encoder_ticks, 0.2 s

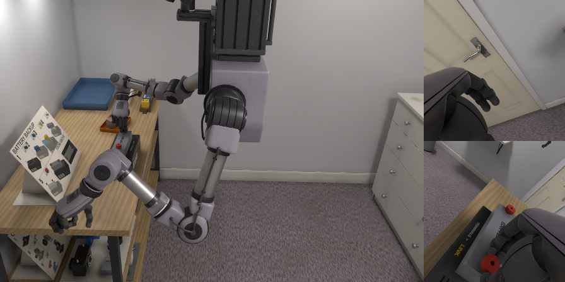R joints 36 37 54 65 -106 -104, 482 -498 152, 1 0 -100, 0 100 0, 20, tips 15 28 124, 22 64 126, 5 63 125, -11 40 66, -27 38 59. L joints 10 16 126 5 -100 20, 470 350 282, 0 0 -100, -96 -26 0, 60, tips 15 -9 124, 24 -84 125, 5 -84 125, -11 -40 66, -27 -37 59. Torso joints 789. Base. Camera 110 1257 1099, -3 -87 -50, -100 1 4
2453,2466,2658,2786,845,861,20,15,28,124,22,64,126,5,63,125,-11,40,66,-27,38,59,2159,2231,3480,2108,909,2277,60,15,-9,124,24,-84,125,5,-84,125,-11,-40,66,-27,-37,59,789,0,0,2048

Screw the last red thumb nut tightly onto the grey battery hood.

2307,2534,2836,2904,1016,1144,3,17,47,118,21,56,122,5,55,121,-11,40,63,-27,38,57,2158,2231,3481,2109,909,2277,60,15,-9,124,24,-84,125,5,-84,125,-11,-40,66,-27,-37,59,789,0,0,2048
